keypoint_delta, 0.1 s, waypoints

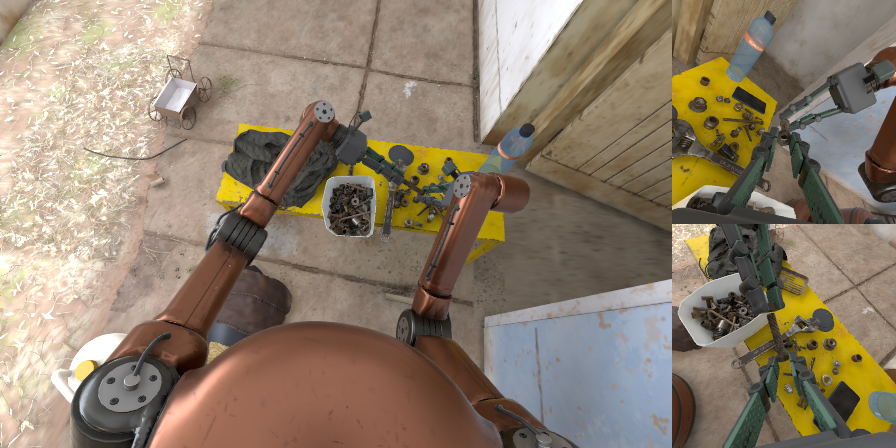R 258 808 403, -31 85 42, 48 -24 84, 20. L 167 778 447, 83 43 -35, -12 -48 -87, 21. Camera 1421, 0 93 36, 100 0 0

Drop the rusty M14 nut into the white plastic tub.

R500500500510495516491504483 L499500499505496507495502492
